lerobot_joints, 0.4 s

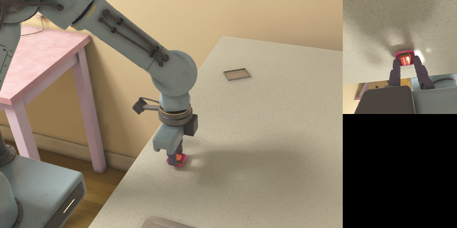R joints -19 24 17 115 -23 50 27, 432 235 25, 0 0 -100, 3 -100 0, 26. Torso joints 473. Base. Camera 719 -413 634, -34 74 -59, 92 38 -5
{"j1.pos": -18.6, "j2.pos": 24.0, "j3.pos": 17.3, "j4.pos": 114.9, "j5.pos": -23.2, "j6.pos": 49.6, "j7.pos": 27.1, "grip.pos": 37, "t1.pos": 473.2, "forward.pos": 0.0, "left.pos": 0.0, "turn_left.pos": 0.0}

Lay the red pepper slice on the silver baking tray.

{"j1.pos": -18.6, "j2.pos": 23.9, "j3.pos": 17.3, "j4.pos": 114.9, "j5.pos": -23.2, "j6.pos": 49.7, "j7.pos": 26.9, "grip.pos": 23, "t1.pos": 473.1, "forward.pos": 0.0, "left.pos": 0.0, "turn_left.pos": 0.0}
